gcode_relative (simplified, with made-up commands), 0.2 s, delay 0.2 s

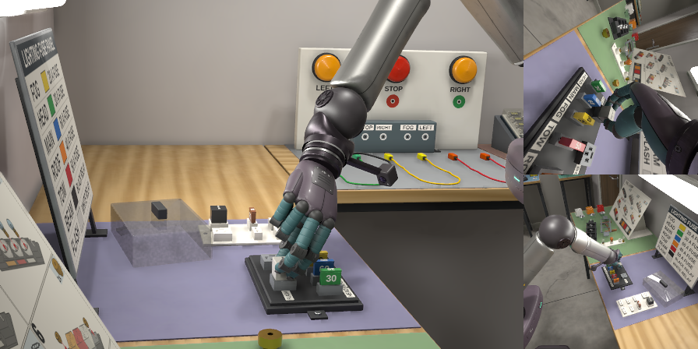R 502 409 897, 48 18 -86, -28 96 4, 20, tips 12 31 123, 24 65 125, 6 66 125, -10 43 56, -22 42 51. Camera 406 1306 1231, 14 -96 -23, -99 -15 3

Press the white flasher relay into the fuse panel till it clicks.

G91 G1 X-1.2 Y2.0 Z7.4 A-0.8 B-0.2 C1.1 S4.6
